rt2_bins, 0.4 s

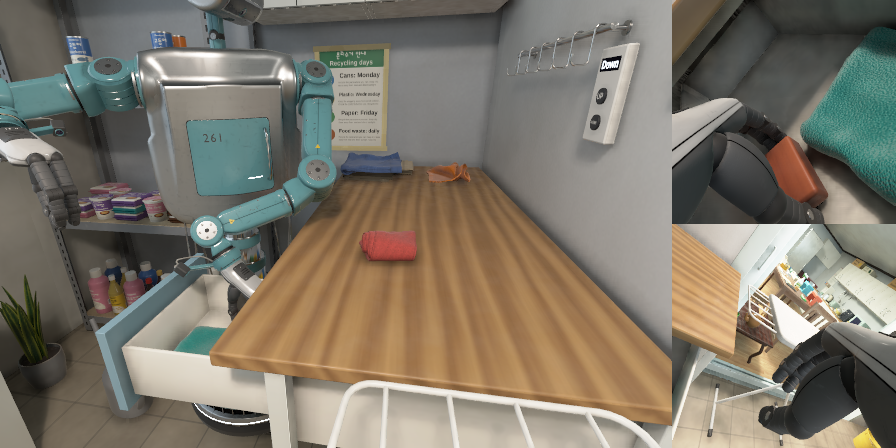R 506 -260 1007, 22 16 -96, 79 55 27, 28, tips 15 25 124, 21 68 126, 5 68 126. L 394 -18 689, 0 -1 -100, -69 -73 1, 79, tips 16 0 124, 21 -93 126, 4 -94 126. Base. Camera 1061 -56 1163, -88 32 -36, 35 94 -2

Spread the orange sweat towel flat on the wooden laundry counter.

0 128 128 128 128 128 128 181 128 128 128 128 128 128 128 128 128 128 127 143 130 128 128 46 128 128 128 128 128 128 128 128 128 128 128 128
